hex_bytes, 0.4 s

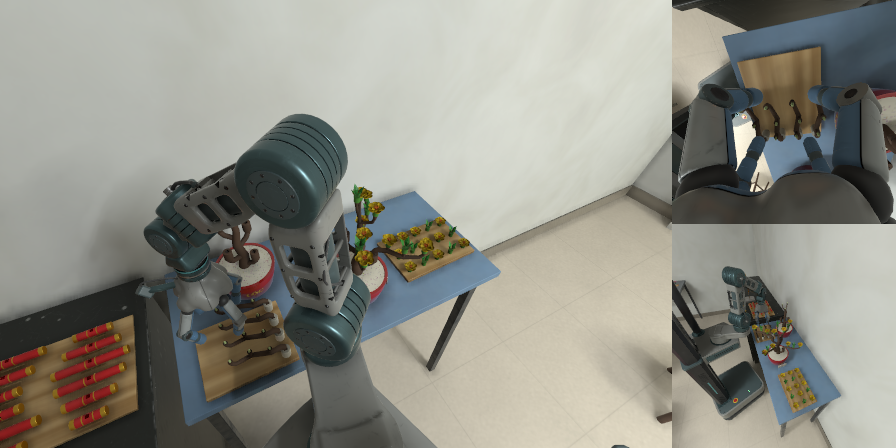R -256 637 367, 2 100 -4, 47 2 88, 87, tips 0 -50 158, 54 0 158, 0 56 158, -54 0 158. Base. Head -45 44. Camera 789, 0 69 72, 100 0 0

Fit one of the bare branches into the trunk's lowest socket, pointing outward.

46B8188DF86076C8A8B1C8008D07F47388007F580073E7F58C88007F5800800800800800
